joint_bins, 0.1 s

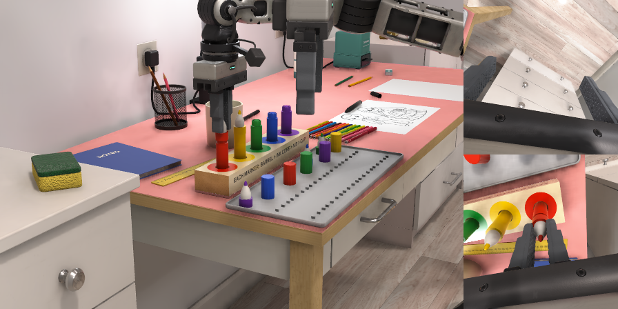R joints 105 5 -103 48 -71 92 -119, 566 -50 876, 0 0 -100, 33 94 0, 16. L joints -15 130 34 98 131 -97 28, 376 322 1022, 0 0 -100, 0 100 0, 110. Torso joints 241. Base. Camera 306 1178 1212, 18 -94 -30, -98 -19 -1

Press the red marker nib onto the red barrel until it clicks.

127 129 128 130 127 126 129 21 128 128 128 128 128 128 128 255 128 128 128 128
